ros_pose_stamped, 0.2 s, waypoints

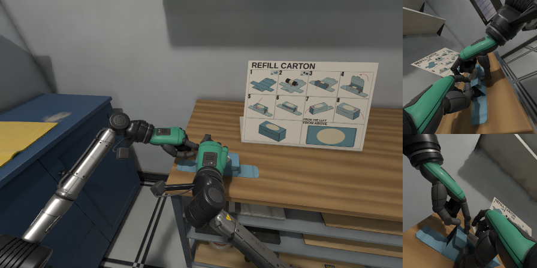R 546 34 54, 65 -3 -76, 76 -2 65, 35, tips 17 13 110, 15 81 111, 6 44 74, -10 40 66, -22 39 60. L 552 105 37, 9 -37 -93, -21 90 -38, 0, tips 33 -78 95, 29 -110 122, 6 -41 64, -10 -38 59, -22 -37 55. Base. Camera 176 10 427, 79 9 -61, 10 -99 -2
right_pose: {position: {x: 0.5455, y: 0.0343, z: 0.0543}, orientation: {x: 0.674, y: 0.654, z: 0.238, w: 0.250}}
right_gripper: {position: 0.0346}
right_thumb: {thumb_x: 0.0166, thumb_y: 0.0128, thumb_z: 0.1099}
right_index: {index_x: 0.0154, index_y: 0.0810, index_z: 0.1113}
right_middle: {middle_x: 0.0062, middle_y: 0.0438, middle_z: 0.0745}
right_ring: {ring_x: -0.0098, ring_y: 0.0400, ring_z: 0.0659}
right_little: {little_x: -0.0216, little_y: 0.0390, little_z: 0.0597}
left_pose: {position: {x: 0.5516, y: 0.1047, z: 0.0365}, orientation: {x: -0.113, y: 0.975, z: -0.191, w: 0.025}}
left_gripper: {position: 0.0000}
left_thumb: {thumb_x: 0.0329, thumb_y: -0.0779, thumb_z: 0.0945}
left_index: {index_x: 0.0288, index_y: -0.1095, index_z: 0.1215}
left_middle: {middle_x: 0.0057, middle_y: -0.0405, middle_z: 0.0643}
left_ring: {ring_x: -0.0097, ring_y: -0.0376, ring_z: 0.0587}
left_little: {little_x: -0.0219, little_y: -0.0373, little_z: 0.0550}
base: {forward: 0.0000, left: 0.0000, turn_left: 0.000}

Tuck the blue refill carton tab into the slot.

right_pose: {position: {x: 0.5468, y: 0.0346, z: 0.0564}, orientation: {x: 0.674, y: 0.654, z: 0.239, w: 0.249}}
right_gripper: {position: 0.0202}
right_thumb: {thumb_x: 0.0166, thumb_y: 0.0164, thumb_z: 0.1089}
right_index: {index_x: 0.0154, index_y: 0.0812, index_z: 0.1113}
right_middle: {middle_x: 0.0062, middle_y: 0.0438, middle_z: 0.0746}
right_ring: {ring_x: -0.0098, ring_y: 0.0401, ring_z: 0.0666}
right_little: {little_x: -0.0212, little_y: 0.0387, little_z: 0.0600}
left_pose: {position: {x: 0.5509, y: 0.1048, z: 0.0281}, orientation: {x: -0.111, y: 0.978, z: -0.174, w: 0.024}}
left_thumb: {thumb_x: 0.0327, thumb_y: -0.0786, thumb_z: 0.0939}
left_index: {index_x: 0.0293, index_y: -0.0961, index_z: 0.1254}
left_middle: {middle_x: 0.0057, middle_y: -0.0402, middle_z: 0.0643}
left_ring: {ring_x: -0.0096, ring_y: -0.0381, ring_z: 0.0589}
left_little: {little_x: -0.0216, little_y: -0.0370, little_z: 0.0552}
base: {forward: 0.0001, left: -0.0001, turn_left: 0.000}
